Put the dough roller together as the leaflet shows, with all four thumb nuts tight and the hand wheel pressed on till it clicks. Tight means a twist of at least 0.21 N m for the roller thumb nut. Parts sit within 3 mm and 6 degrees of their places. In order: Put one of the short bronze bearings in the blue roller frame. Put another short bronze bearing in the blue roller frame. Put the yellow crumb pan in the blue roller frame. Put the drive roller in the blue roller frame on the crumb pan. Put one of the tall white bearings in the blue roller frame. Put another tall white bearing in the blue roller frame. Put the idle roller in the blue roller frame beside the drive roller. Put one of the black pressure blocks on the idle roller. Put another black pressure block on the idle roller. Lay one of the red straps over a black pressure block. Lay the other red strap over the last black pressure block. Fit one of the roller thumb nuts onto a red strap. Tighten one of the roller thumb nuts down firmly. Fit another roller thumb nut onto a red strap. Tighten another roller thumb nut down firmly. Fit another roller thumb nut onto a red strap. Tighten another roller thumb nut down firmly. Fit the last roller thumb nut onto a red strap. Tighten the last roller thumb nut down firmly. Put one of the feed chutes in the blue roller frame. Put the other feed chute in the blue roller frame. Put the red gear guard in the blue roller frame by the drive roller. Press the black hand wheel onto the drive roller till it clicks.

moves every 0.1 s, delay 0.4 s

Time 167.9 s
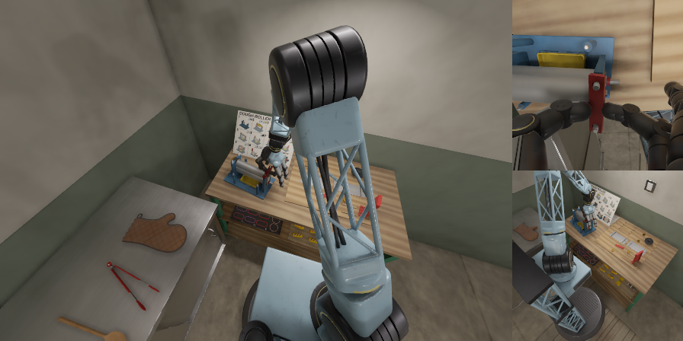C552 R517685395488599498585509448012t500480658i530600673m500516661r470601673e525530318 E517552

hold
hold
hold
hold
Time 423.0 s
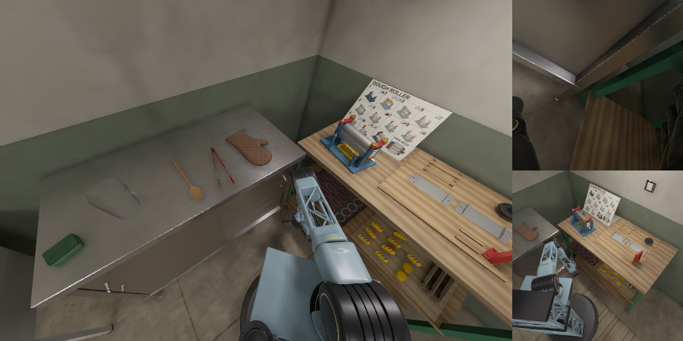C552 R571810393477554581558441556152t500387663i530609669m500609669r470609668e557664362 E517552

R500521499e496520500
R500520499e496519500
R500519499e496518500
R501518499e497518500
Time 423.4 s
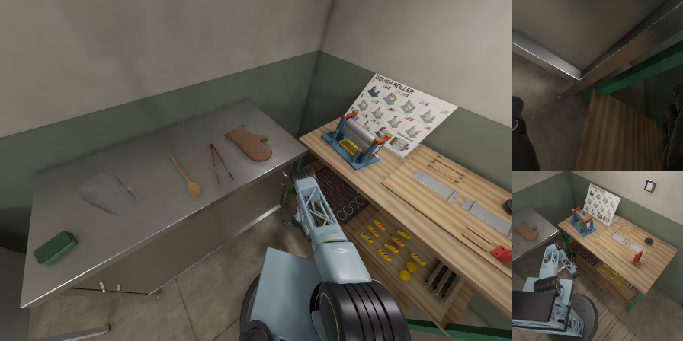C552 R571811394477554581558441556152t500387663i530609669m500609669r470609668e557665361 E517552

R501518500e497518501
R500520500e497520501
R500524499e497523500
R500524499e497524499
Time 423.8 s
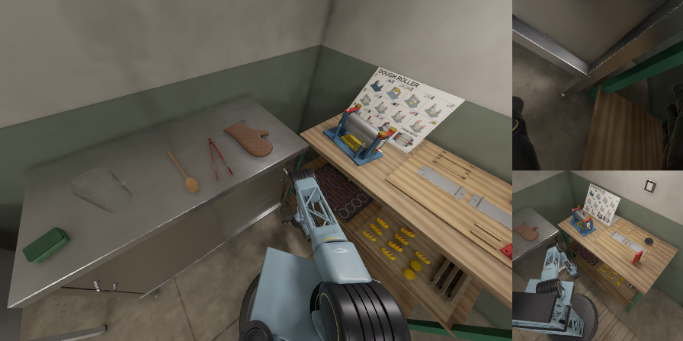C552 R570811394477554581558441556152t500387663i530609669m500609669r470609668e557665361 E517552

R500521500e496521500
R500520500e496520500
R501519499e497519500
R501519499e497519500
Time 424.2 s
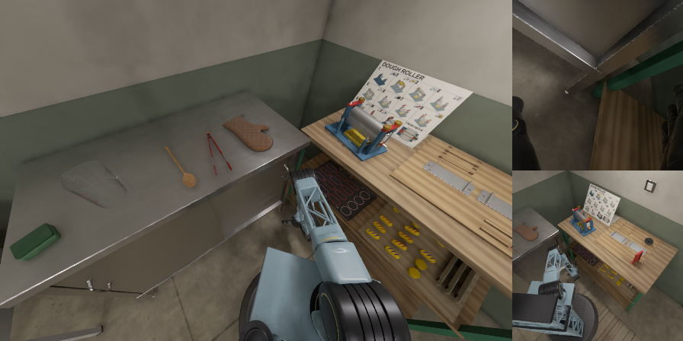C552 R570811394477554581558441556152t500387663i530609669m500609669r470609668e557665362 E517552

R500520500e497519500
R500520500e497519500
R500519500e497519500
R500520500e497519500
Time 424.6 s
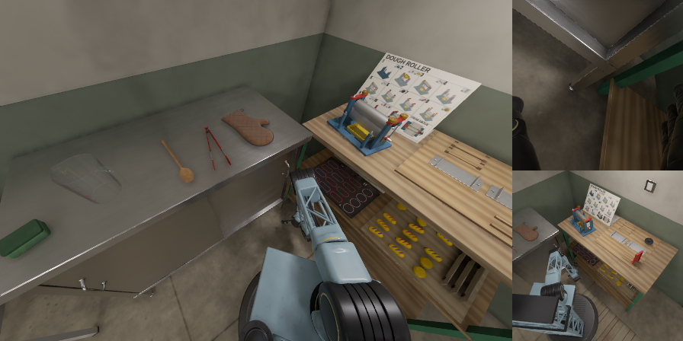C552 R570811394477554581558441556152t500387663i530609669m500609669r470609668e556665362 E517552

R500519500e497519500
R500518499e497518501
R500515499e496516502
R500511500e496511502
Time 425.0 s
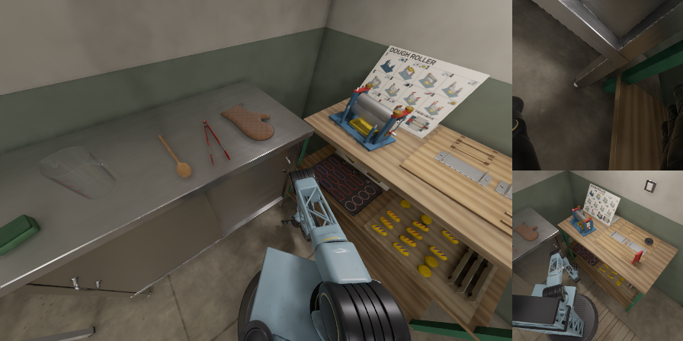C552 R570811394477554581558441556152t500387663i530609669m500609669r470609668e556665362 E517552

hold
R500501501
hold
hold
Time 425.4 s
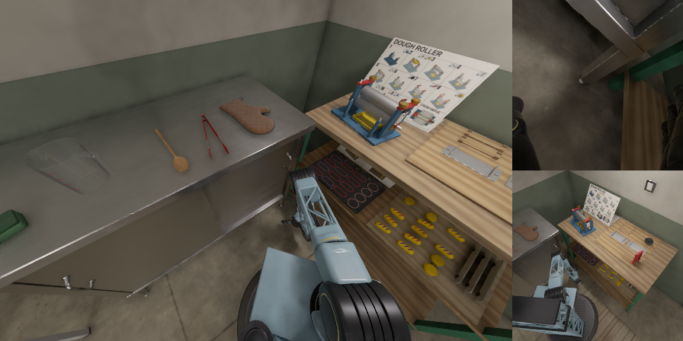C552 R570810394477554581558441556152t500387663i530609669m500609669r470609668e556664362 E517552

hold
R505501503500501500500
R510501508500502500500
R517500515501504500500
